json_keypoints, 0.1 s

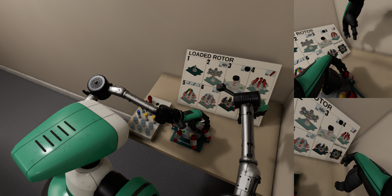R 647 -353 147, 0 -1 -100, 98 -20 0, 59, tips 15 10 124, 24 83 126, 6 84 125, -10 40 66, -21 39 59. L 555 -226 56, 10 -50 -86, -92 28 -27, 17, tips 14 -30 124, 24 -62 125, 6 -62 124, -10 -43 56, -22 -42 51. Base. Camera 85 -391 806, 47 49 -73, 62 -78 -12
{"right": {"points": [647.5, -352.7, 266.5, 608.9, -345.8, 146.5, 686.0, -361.1, 146.6], "thumb": [15.3, 9.9, 124.5], "index": [24.0, 83.4, 125.7], "middle": [6.1, 83.5, 125.4], "ring": [-9.7, 40.0, 65.9], "little": [-21.5, 39.0, 59.4]}, "left": {"points": [542.8, -166.0, 159.3, 537.6, -220.5, 50.9, 571.7, -230.7, 60.7], "thumb": [14.0, -30.3, 124.3], "index": [23.8, -62.2, 125.0], "middle": [6.1, -62.2, 123.6], "ring": [-10.2, -42.9, 55.7], "little": [-22.2, -42.2, 50.8]}, "base": [0.0, 0.0, 0.000]}

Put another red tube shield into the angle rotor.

{"right": {"points": [647.5, -352.8, 266.8, 608.9, -345.8, 146.7, 686.0, -361.2, 146.8], "thumb": [15.3, 10.0, 124.5], "index": [24.0, 83.2, 125.7], "middle": [6.1, 83.4, 125.7], "ring": [-9.7, 40.0, 66.0], "little": [-21.3, 39.0, 59.4]}, "left": {"points": [542.2, -164.9, 164.2, 535.7, -218.0, 55.0, 572.3, -229.1, 65.5], "thumb": [14.2, -28.9, 124.3], "index": [23.8, -62.5, 125.1], "middle": [6.1, -66.2, 124.6], "ring": [-10.6, -42.4, 56.1], "little": [-21.8, -42.2, 51.0]}, "base": [-0.2, 0.1, 0.000]}
